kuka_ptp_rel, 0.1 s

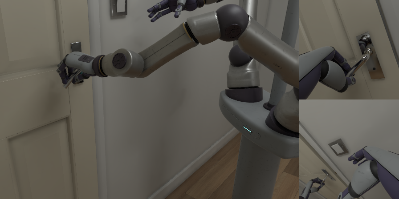R joints -26 -21 128 98 -36 -33, 394 -203 1164, 73 53 -44, 58 -81 -1, 106, tips 16 -12 136, 28 115 137, 6 116 138, -18 116 134. L joints -13 54 79 -54 -25 41, 755 -35 978, 36 -56 -75, -73 33 -60, 4, tips 17 -40 136, 23 -58 137, 6 -63 138, -12 -57 133. Camera 734 918 1282, -23 -90 -38, -97 24 2

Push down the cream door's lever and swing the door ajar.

L: PTP_REL {A1 1.53, A2 -1.45, A3 2.08, A4 -2.30, A5 -1.99, A6 -1.04}
L: GRIP(0.0)
